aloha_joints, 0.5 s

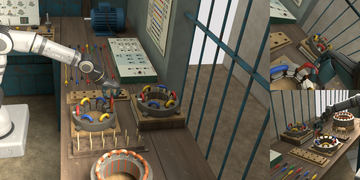R joints -1 12 -4 102 6 28 -5, 555 -2 917, 2 3 -100, 100 -3 2, 3, tips 15 27 90, 16 48 92, 5 37 53. Torso joints 429. Base. Camera 373 -1055 1637, 22 82 -53, 97 -21 7
[-0.021, 0.212, -0.073, 1.781, 0.105, 0.485, -0.083, 0.03, 0.015, 0.027, 0.090, 0.016, 0.048, 0.092, 0.005, 0.037, 0.053, 0.429, 0.000, 0.000, 0.000]

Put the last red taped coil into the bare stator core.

[-0.020, 0.228, -0.072, 1.810, 0.113, 0.435, -0.081, 0.00, 0.017, 0.033, 0.088, 0.017, 0.042, 0.089, 0.005, 0.038, 0.053, 0.429, 0.000, 0.000, 0.000]
